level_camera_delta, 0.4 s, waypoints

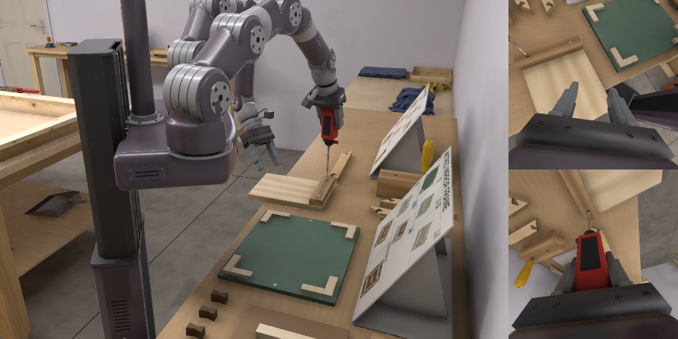R 241 423 1359, 24 91 33, -81 0 59, 46. L 45 552 1326, 37 76 -54, -83 1 -56, 54. Base. Camera 659, 0 39 92, 100 0 0

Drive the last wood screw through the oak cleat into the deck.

R499508500500500500490 L500500500 B500500500
